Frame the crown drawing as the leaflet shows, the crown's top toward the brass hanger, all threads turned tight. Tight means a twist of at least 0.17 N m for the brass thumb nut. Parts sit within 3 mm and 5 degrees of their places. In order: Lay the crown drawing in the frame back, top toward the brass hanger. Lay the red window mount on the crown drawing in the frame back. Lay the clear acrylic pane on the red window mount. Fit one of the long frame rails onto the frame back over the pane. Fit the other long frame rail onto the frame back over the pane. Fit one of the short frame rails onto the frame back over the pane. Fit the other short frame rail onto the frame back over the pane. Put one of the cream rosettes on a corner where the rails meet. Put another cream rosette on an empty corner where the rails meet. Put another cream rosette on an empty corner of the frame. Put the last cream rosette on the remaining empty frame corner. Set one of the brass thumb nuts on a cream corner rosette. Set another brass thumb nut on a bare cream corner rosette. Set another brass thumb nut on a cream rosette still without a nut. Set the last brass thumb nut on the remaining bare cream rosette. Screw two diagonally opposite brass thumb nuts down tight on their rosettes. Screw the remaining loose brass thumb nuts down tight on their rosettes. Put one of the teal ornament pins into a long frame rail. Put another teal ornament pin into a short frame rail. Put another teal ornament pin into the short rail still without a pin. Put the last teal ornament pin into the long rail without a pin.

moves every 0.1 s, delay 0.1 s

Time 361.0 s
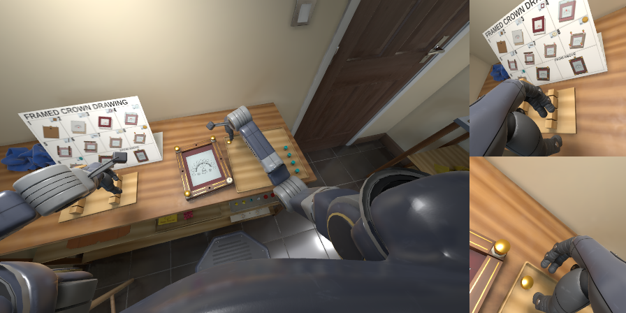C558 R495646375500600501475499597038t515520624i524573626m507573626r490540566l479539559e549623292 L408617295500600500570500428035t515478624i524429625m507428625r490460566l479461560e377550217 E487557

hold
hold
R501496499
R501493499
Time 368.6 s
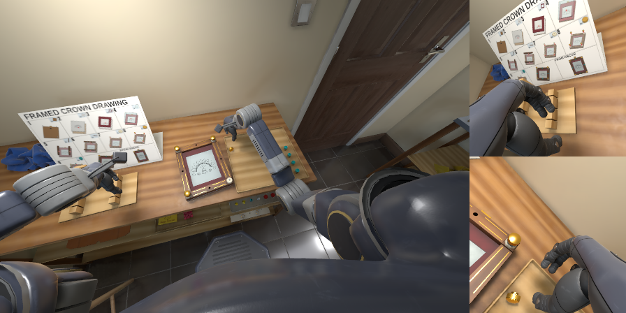C558 R497643371500600500453500589037t515520625i524573626m506573625r490540566l479539559e551624290 L408617295500600500570500428035t515478624i524429625m507428625r490460566l479461560e377550217 E487557

R501499504
R501499501
hold
hold
R499506493501496500500t500498500i500503500m500502500
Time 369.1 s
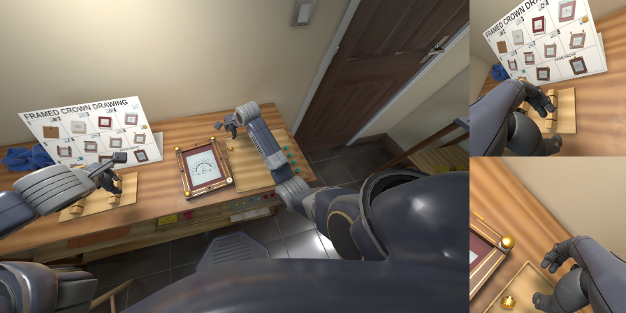C558 R497643374500600500456500590037t515520625i524573626m506573625r490540566l479539559e550623293 L408617295500600500570500428035t515478624i524429625m507428625r490460566l479461560e376550217 E487557

R496513486500493500500
R495518481500490500500i500502500m500502500
R494519480500489501500
R495518485500492501500
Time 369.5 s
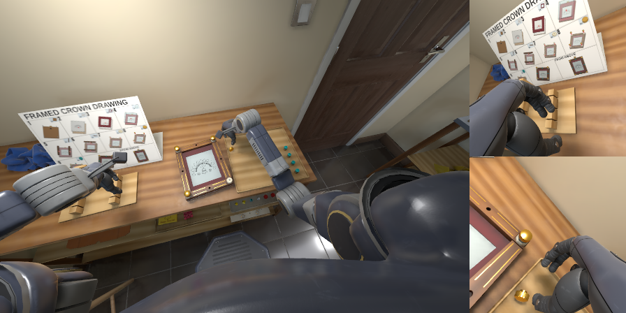C558 R495649368500600500446500584041t515519625i524575626m506575625r490540566l479539559e551625288 L408617295500600500570500428035t515478624i524429625m507428625r490460566l479461560e377550217 E487557

R497516491500495500500
R499515496
R500514500500499500500
R501510502
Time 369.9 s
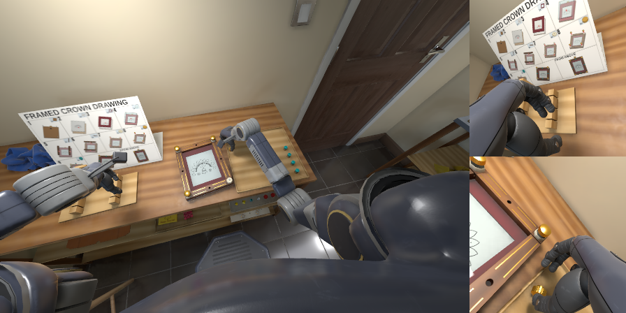C558 R494656365500600500440500580042t515519625i524575626m506575625r490540566l479539559e552627284 L408617295500600500570500428035t515478624i524429625m507428625r490460566l479461560e377550217 E487557

R502505503
R503501505
R503500506
R502499507
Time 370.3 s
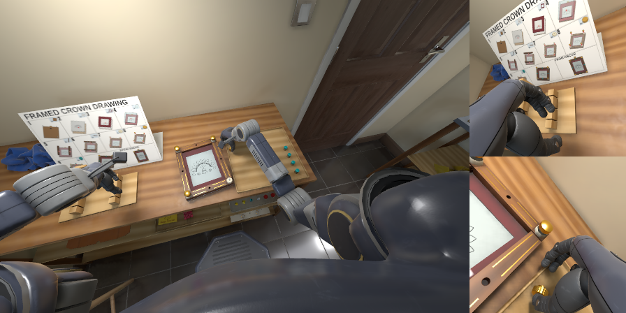C558 R494659366500600500440500580042t515519625i524575626m506575625r490540566l479539559e552627284 L408617295500600500570500428035t515478624i524429625m507428625r490460566l479461560e376550217 E487557

R502499506
R502499506
R503499506
R503497505
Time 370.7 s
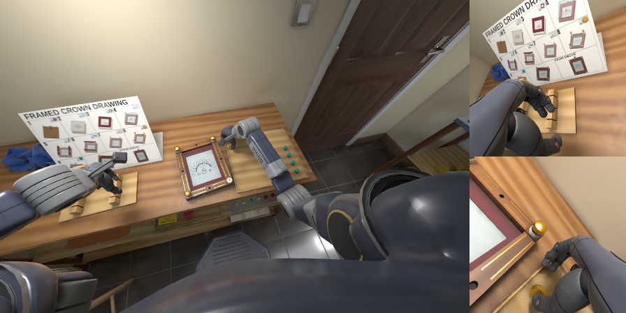C558 R494659370500600500440500580042t515518625i524575626m506575625r490540566l479539559e552626286 L408617295500600500570500428035t515478624i524429625m507428625r490460566l479461560e377550217 E487557

R502494503
R502491501500501500500
R502490499500503500500
R501490497501508500500
